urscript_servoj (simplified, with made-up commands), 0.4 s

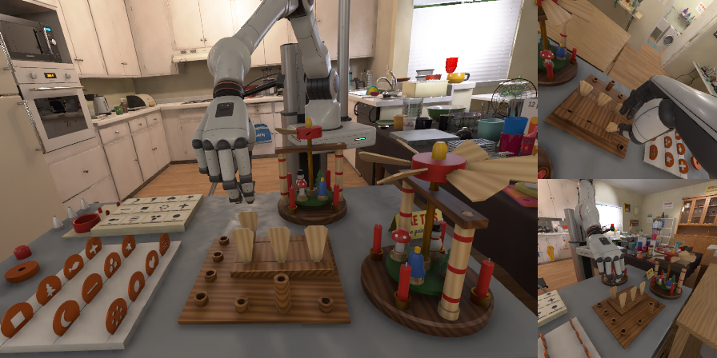R joints 43 35 87 26 34 -59, 635 -428 156, 0 3 -100, 95 -31 -1, 20, tips 21 46 177, 34 87 178, 9 87 177, -14 57 94, -30 55 85. Torso joints 540. Base. Camera 1154 -481 371, -92 19 -35, 23 97 -8
servoj([0.7561, 0.6046, 1.5177, 0.4485, 0.5924, -1.0338])
rq_move(217)
set_thumb([0.021, 0.046, 0.177])
set_index([0.034, 0.087, 0.178])
set_middle([0.009, 0.087, 0.177])
set_ring([-0.014, 0.057, 0.094])
set_little([-0.030, 0.055, 0.085])
set_torso([0.540])
set_base([0.000, 0.000, 0.0000])

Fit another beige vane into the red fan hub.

servoj([0.7492, 0.6622, 1.5562, 0.5774, 0.4830, -1.1454])
set_thumb([0.021, 0.045, 0.177])
set_ring([-0.014, 0.058, 0.093])
